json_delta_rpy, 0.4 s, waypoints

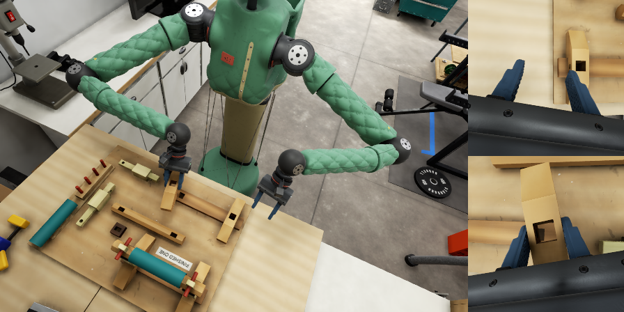R 723 4 113, 52 13 -84, 24 -97 0, 42. L 689 355 167, 56 -11 -82, -19 -98 0, 58. Base. Camera 1084 326 1018, -54 -15 -83, -41 91 10

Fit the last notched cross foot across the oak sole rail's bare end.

{"right": {"position": {"x": -7.3, "y": 24.7, "z": -24.9}, "rotation": {"roll": -0.1, "pitch": 0.0, "yaw": -13.4}, "grip": 0.29}, "left": {"position": {"x": 0.2, "y": 0.3, "z": -0.3}}}
